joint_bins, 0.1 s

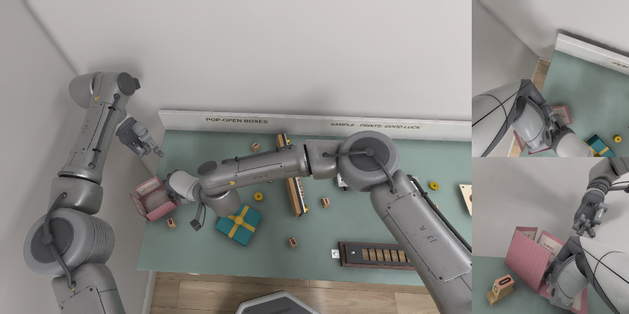R joints 90 15 -94 78 -149 29 -89, 631 249 13, 13 40 -91, 75 56 36, 0, tips 23 48 87, 18 53 135, 6 47 80, -11 44 71. L joints 82 40 -65 45 105 -105 62, 717 245 129, -67 -54 -50, -39 -31 87, 0, tips 22 -47 87, 19 -52 135, 7 -47 80, -11 -44 72. Torso joints 680. Base. Camera 323 110 784, 45 -10 -89, -24 -97 -1

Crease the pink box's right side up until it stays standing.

128 129 128 128 128 128 128 0 128 128 128 128 128 128 128 128 128 128 128 128 128 128 128 128 128 128 128 0 128 128 128 128 128 128 128 128 128 128 128 128 128 128 128 128
